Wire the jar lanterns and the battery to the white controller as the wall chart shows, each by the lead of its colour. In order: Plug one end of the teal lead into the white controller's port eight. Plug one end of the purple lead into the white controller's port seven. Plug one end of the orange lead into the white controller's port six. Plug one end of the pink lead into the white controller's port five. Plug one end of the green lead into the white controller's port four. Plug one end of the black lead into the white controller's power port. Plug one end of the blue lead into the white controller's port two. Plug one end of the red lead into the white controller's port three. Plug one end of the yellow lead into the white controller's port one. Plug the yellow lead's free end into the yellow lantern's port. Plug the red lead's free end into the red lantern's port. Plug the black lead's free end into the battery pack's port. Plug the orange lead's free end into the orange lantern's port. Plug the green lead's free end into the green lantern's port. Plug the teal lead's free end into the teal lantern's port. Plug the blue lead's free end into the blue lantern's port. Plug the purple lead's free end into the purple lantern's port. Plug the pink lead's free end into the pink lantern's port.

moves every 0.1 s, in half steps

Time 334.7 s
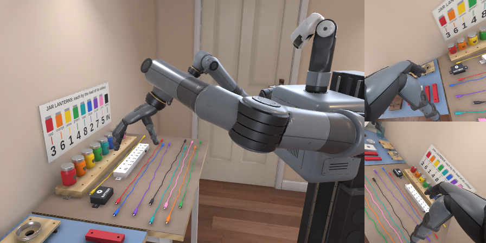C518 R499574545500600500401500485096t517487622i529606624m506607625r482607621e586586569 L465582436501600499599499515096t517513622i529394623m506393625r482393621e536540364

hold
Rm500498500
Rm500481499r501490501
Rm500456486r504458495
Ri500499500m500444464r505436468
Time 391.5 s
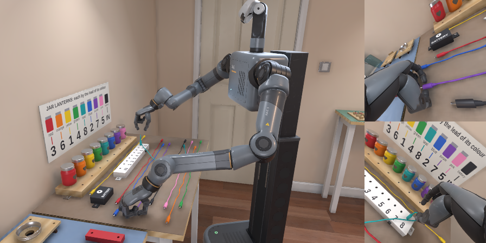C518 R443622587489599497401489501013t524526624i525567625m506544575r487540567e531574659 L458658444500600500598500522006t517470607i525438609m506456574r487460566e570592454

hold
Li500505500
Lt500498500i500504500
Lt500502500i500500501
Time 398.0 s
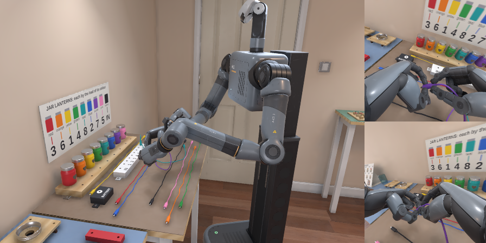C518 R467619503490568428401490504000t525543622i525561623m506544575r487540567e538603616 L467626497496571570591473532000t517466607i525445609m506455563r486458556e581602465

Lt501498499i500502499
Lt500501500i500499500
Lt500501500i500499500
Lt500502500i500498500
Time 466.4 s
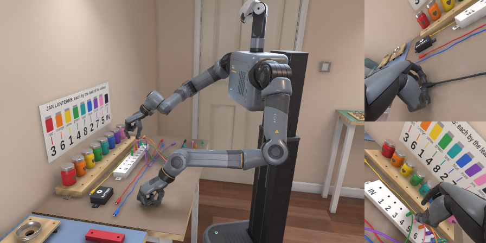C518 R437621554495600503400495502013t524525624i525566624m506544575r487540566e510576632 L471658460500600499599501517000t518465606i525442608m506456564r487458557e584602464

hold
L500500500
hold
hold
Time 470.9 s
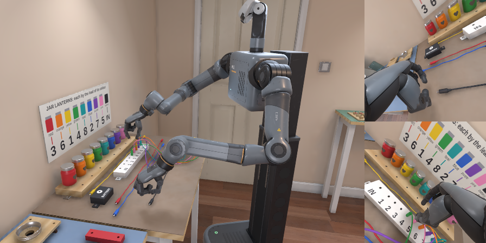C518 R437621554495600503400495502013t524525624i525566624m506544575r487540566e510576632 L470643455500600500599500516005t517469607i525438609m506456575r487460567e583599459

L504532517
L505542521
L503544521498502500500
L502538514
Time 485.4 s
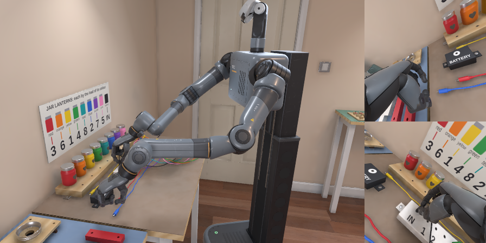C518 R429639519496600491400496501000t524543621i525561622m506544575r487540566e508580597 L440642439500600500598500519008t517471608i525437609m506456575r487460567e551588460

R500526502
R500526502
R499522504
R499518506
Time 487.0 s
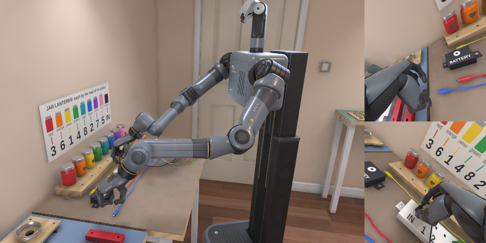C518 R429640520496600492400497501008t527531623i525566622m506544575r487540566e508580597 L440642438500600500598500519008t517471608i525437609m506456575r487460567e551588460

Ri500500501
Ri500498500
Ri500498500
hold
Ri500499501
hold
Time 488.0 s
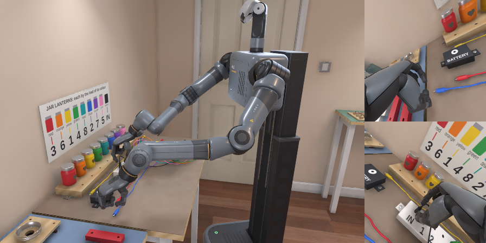C518 R429636520496600492400497501013t525526624i525566625m506544575r487540566e507579598 L440646440500600500598500519008t517471608i525437609m506456575r487460567e551589462

R500434502e483480518 L504544517
R500438500e486482512 L502536512
R500450500e489486507 L501528506498502502500
R500470500 L500522502
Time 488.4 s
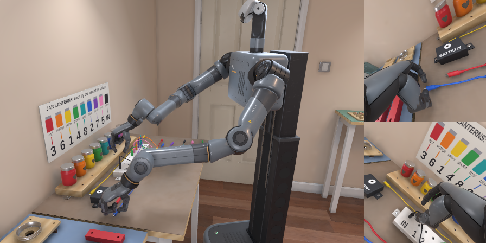C518 R429623520496600492400496501013t525526624i525566625m506544575r487540566e504576601 L441654443500600500598500519008t517471608i525437609m506456575r487460567e551591464

L500516500500500500500
L500512500
L500510500
L500508500
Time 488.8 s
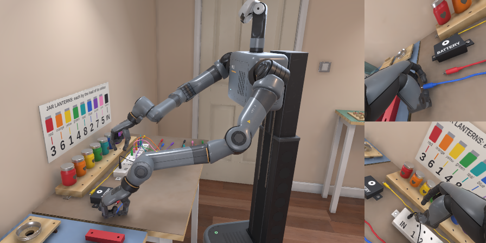C518 R428622520496600492400497501013t525526624i525566625m506544575r487540566e504575601 L441657443500600500598500519008t517471608i525437609m506456575r487460567e550591465

L500506500
hold
hold
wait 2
Lt500499500i500503500
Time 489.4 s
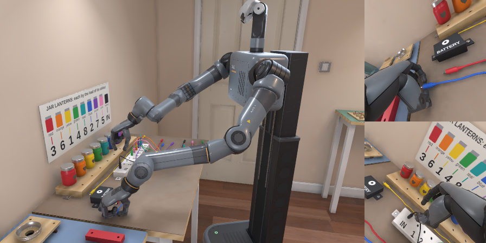C518 R429622520496600492400496501013t525526624i525566625m506544575r487540566e504575601 L441658443500600500598500519007t517470607i525437609m506456575r487460567e550590465

Lt500496500i500505500
hold
Li500505500
Li500504500
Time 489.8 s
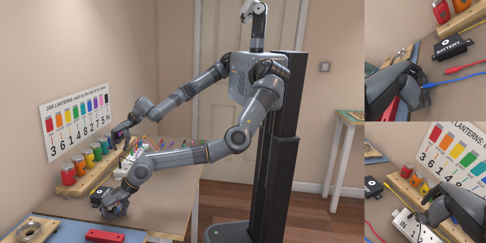C518 R429622520496600492400497501013t525526624i525566625m506544575r487540566e504575601 L441658443500600500598500519001t517467607i525442609m506456575r487460567e549591465

Lt500503500i500500501
Lt500500499i500501499m500500499r500500499
Lt501498499i500502498m500500497r500500497
hold
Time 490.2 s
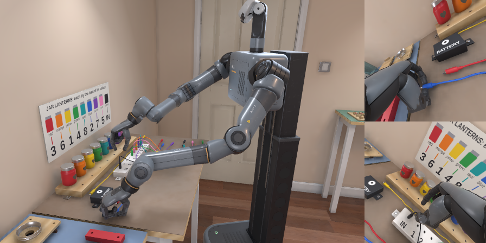C518 R429622520496600492400497501013t525526624i525566625m506544575r487540566e504575601 L441658443500600500598500519001t518468606i525443608m506456573r487459565e549591465

Lt501496499i500503499m500500497r500500497
Lm500500497r500500497
Li500503499m500500497
Lm500500497r500500497
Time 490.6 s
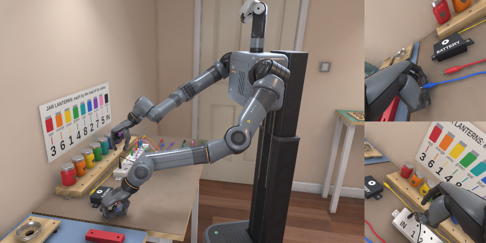C518 R429622520496600492400497501013t525526624i525566625m506544575r487540566e504575601 L441658443500600500598500519001t518467606i525443608m506456569r487459561e549591465

Lt500497499i500503499m500500497r500500497
Lm500500497
Lm500500497r500499497
hold
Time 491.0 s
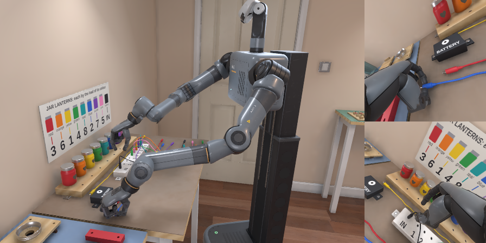C518 R429622520496600492400497501013t525526624i525566625m506544575r487540566e504575601 L441658443500600500598500519000t517467606i525444608m506456566r487459558e549591465

Lm500500497
hold
L500500500t501496499i500504499m500499498r500499499
L502484502t501494499i500506498
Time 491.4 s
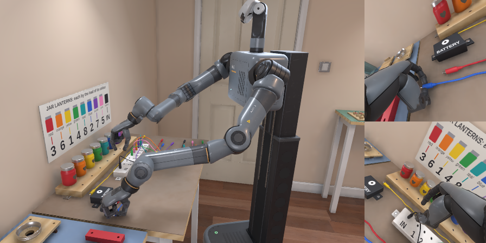C518 R429622520496600492400497501013t525526624i525566625m506544575r487540566e504575601 L441658443500600500598500519000t517466606i525444608m506455563r487458557e549591465

L503464505t501494498
L505440509t501493498i499507497
R504496499498500500500 L511424520t501493497
R521488493490500501500 L519416537502500500500
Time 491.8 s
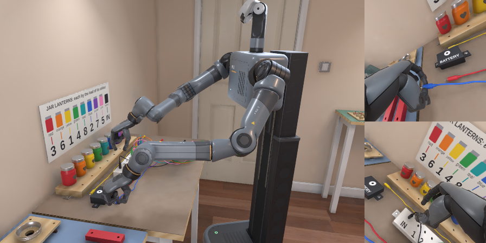C518 R429622519497600491400497501013t525526624i525566625m506544575r487540566e504575601 L442644446500600500598500519000t517466607i525444609m506455563r486458556e554592463

R538480485480500501500 L527420552508498499500t502493497
R553472479469498502500 L532434561521494497500
R562466474465498503500 L533450563531492496500
R569468469463498503500 L533464565535490497500
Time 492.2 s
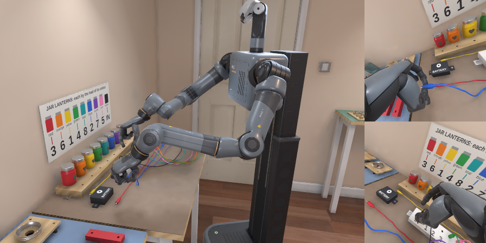C518 R441615514495595468400495501013t525526624i525566625m506544575r487540566e508581609 L449631459500599516597496523000t517466607i525444609m506455563r486458556e560595463

R569472467463498503500e534536533 L535474568537490495500e527518512
R569476467464498501500e536536529 L539482570539490495500
R571480470464498501500e543540522 L538486572537490495500
R571490472463498503500e554544520 L538490574537490497500
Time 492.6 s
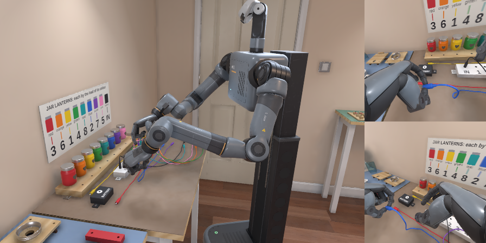C518 R456610506494583444400494502013t525526624i525566625m506544575r487540566e517590615 L457627476500591542595487529000t517466607i525444609m506455563r486458556e567600467

R568502475465498503500e558542518 L538494574537490497500
R555520486471500502500e554536518 L539500570535490497500
R537532497480500501500e546530517 L535500566533490497500
R520536505488498500500 L528502557529492496500
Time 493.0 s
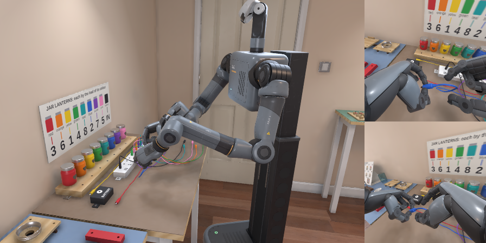C518 R466614504493571430400493503013t525526624i525566625m506544575r487540566e528598619 L465626491497578563592478532000t517466607i525444609m506455563r486458556e575605475

R509532509 L522502546523494497500
R503520508 L514502530516496498500
R499510504 L510502518510498499500
Lt502493498i499508496
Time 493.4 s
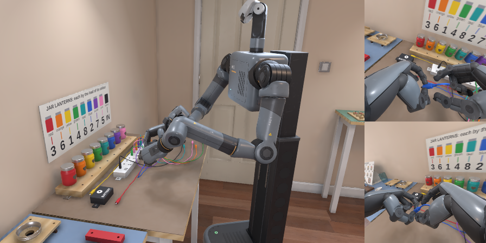C518 R467618505493570429400492502013t525526624i525566625m506544575r487540566e531599621 L467626497496571571591473532000t517466607i525444609m506455563r486458556e579608480

L502500502
hold
hold
hold
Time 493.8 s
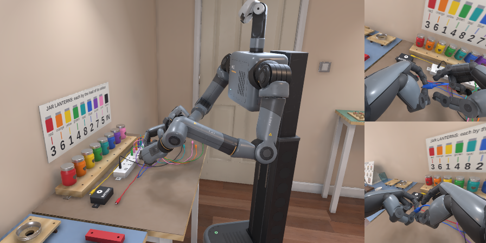C518 R467618505493570429400493502013t525526624i525566625m506544575r487540566e531599621 L467626497496570571591473532000t516466607i525445609m506455563r486458556e579608480

hold
R503500492504502501500
R506500487506504503500
R506500489
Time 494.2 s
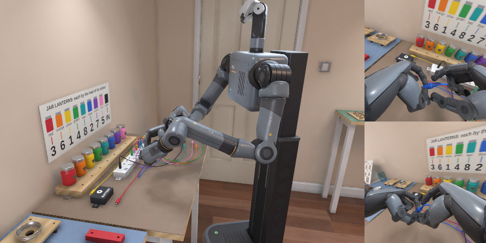C518 R468618503491572431400491503013t525526624i525566625m506544575r487540566e531600619 L467626497496571571591473532000t516466607i525445609m506455563r486458556e579608480

hold
hold
hold
Rt499505501i500497500
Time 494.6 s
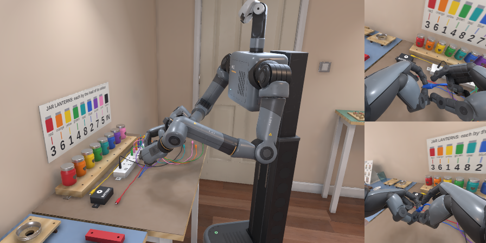C518 R468618503491572431400491503013t524526624i525566625m506544575r487540566e531600618 L467626497496571571591473531000t516466607i525445609m506455563r486458556e579608480

Rt499508499i500494498
Rt499509499
Rt500511498i499494498
Rt501509498i500494498
